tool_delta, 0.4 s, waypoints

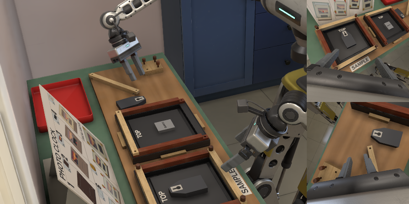R -126 890 1531, 37 88 -29, -62 0 -78, 35. L 137 812 986, -59 77 26, 41 0 91, 110. Base. Camera 955, -4 55 83, 100 8 0

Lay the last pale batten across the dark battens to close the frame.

R487546493 L500500500 B500500500
